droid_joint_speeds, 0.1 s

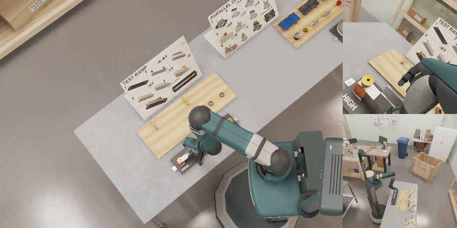R joints 32 72 124 -54 15, 405 -189 115, 11 11 -99, 72 -69 0, 34, tips 15 13 124, 15 81 125, 6 43 73. Torso joints 975. Base. Camera 360 371 2363, 6 -32 -95, -100 5 -8

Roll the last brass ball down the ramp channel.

[0.00, 0.00, 0.00, 0.00, 0.00, 0.64, 0.000, 0.000, 0.000, 0.000, 0.000, 0.000, 0.000, 0.000, 0.000, 0.000, 0.000, 0.000, 0.00]
